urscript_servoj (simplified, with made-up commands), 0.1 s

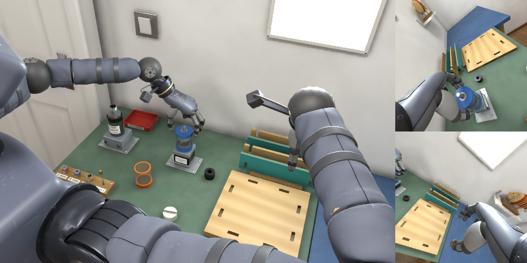R joints -2 107 13 118 89 -60 36, 474 -384 329, 0 0 -100, 100 -1 0, 56, tips 15 12 124, 24 83 125, 6 82 125, -10 40 66, -21 39 60. L joints 82 20 -88 70 99 -53 -27, 616 -11 147, 0 0 -100, -32 95 0, 59, tips 15 -10 124, 24 -84 126, 6 -84 125, -10 -40 66, -22 -39 59. Torso joints 728. Base. Camera -116 -455 849, 68 37 -64, 49 -87 2
right: servoj([-0.0347, 1.8669, 0.2322, 2.0567, 1.5599, -1.0542, 0.6315])
right: rq_move(107)
right: set_thumb([0.015, 0.012, 0.124])
right: set_index([0.024, 0.083, 0.125])
right: set_middle([0.006, 0.082, 0.125])
right: set_ring([-0.010, 0.040, 0.066])
right: set_little([-0.021, 0.039, 0.060])
left: servoj([1.4250, 0.3433, -1.5333, 1.2169, 1.7282, -0.9216, -0.4775])
left: rq_move(99)
left: set_thumb([0.015, -0.010, 0.124])
left: set_index([0.024, -0.084, 0.126])
left: set_middle([0.006, -0.084, 0.125])
left: set_ring([-0.010, -0.040, 0.066])
left: set_little([-0.022, -0.039, 0.059])
set_torso([0.728])
set_base([0.000, 0.000, 0.0000])

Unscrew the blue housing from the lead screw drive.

right: servoj([-0.0339, 1.8657, 0.2315, 2.0554, 1.5607, -1.0549, 0.6292])
right: set_thumb([0.015, 0.011, 0.124])
right: set_middle([0.006, 0.083, 0.125])
left: servoj([1.3706, 0.2354, -1.3903, 0.9785, 1.8625, -1.1805, -0.9882])
left: set_middle([0.006, -0.084, 0.126])
left: set_ring([-0.010, -0.040, 0.065])
left: set_little([-0.022, -0.039, 0.058])
set_base([0.000, 0.000, 0.0004])
